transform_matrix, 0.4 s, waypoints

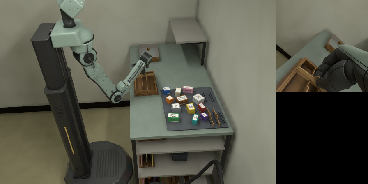R 436 361 81, 4 11 -99, -3 99 11, 0, tips 19 48 149, 31 66 150, 8 65 150, -14 52 67. Base. Camera 359 -1313 1178, 1 79 -61, 100 -5 -5
matrix: -0.999 -0.032 0.036 0.436 -0.028 0.993 0.113 0.361 -0.039 0.112 -0.993 0.081; gripper: 0.000; thumb: 0.019 0.048 0.149; index: 0.031 0.066 0.150; middle: 0.008 0.065 0.150; ring: -0.014 0.052 0.067
base: 0.000 0.000 0.000

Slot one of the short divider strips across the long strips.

matrix: -0.999 -0.031 0.025 0.436 -0.027 0.993 0.119 0.361 -0.029 0.118 -0.993 0.076; thumb: 0.018 0.062 0.144; index: 0.029 0.060 0.147; middle: 0.007 0.057 0.147
